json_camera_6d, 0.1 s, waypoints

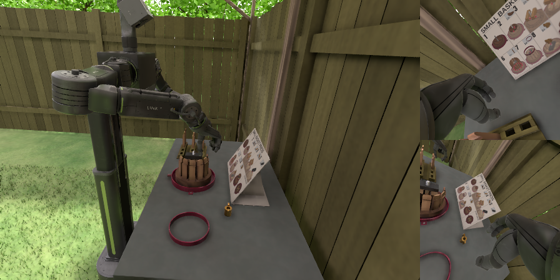R -7 39 793, -5 92 40, 78 -21 58, 50, tips 13 8 105, 20 70 105, 5 71 105, -8 33 55, -17 32 50. L -28 -51 1440, -4 92 40, -99 2 -15, 21, tips 12 -22 105, 20 -56 106, 5 -56 106, -8 -34 56, -18 -33 50. Base. Camera 715, 5 -92 -39
{"right": {"position": [-0.007, 0.039, 0.793], "rotation": [-0.618, -0.340, 0.709, 0.785, -0.211, 0.583], "gripper": 0.050, "thumb": [0.013, 0.008, 0.105], "index": [0.020, 0.070, 0.105], "middle": [0.005, 0.071, 0.105], "ring": [-0.008, 0.033, 0.055], "little": [-0.017, 0.032, 0.050]}, "left": {"position": [-0.028, -0.051, 1.440], "rotation": [0.143, 0.403, -0.904, -0.989, 0.022, -0.147], "gripper": 0.021, "thumb": [0.012, -0.022, 0.105], "index": [0.020, -0.056, 0.106], "middle": [0.005, -0.056, 0.106], "ring": [-0.008, -0.034, 0.056], "little": [-0.018, -0.033, 0.050]}, "base": [0.000, 0.000, 0.000]}

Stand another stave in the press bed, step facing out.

{"right": {"position": [-0.008, 0.039, 0.792], "rotation": [-0.628, -0.334, 0.703, 0.777, -0.215, 0.592], "gripper": 0.050, "thumb": [0.012, 0.008, 0.105], "index": [0.020, 0.071, 0.105], "middle": [0.006, 0.071, 0.105], "ring": [-0.008, 0.033, 0.055], "little": [-0.018, 0.032, 0.049]}, "left": {"position": [-0.035, -0.067, 1.493], "rotation": [0.065, 0.402, -0.913, -0.997, -0.013, -0.077], "gripper": 0.021, "thumb": [0.012, -0.022, 0.105], "index": [0.020, -0.056, 0.105], "middle": [0.005, -0.056, 0.105], "ring": [-0.008, -0.034, 0.054], "little": [-0.017, -0.033, 0.050]}, "base": [0.000, 0.000, 0.000]}
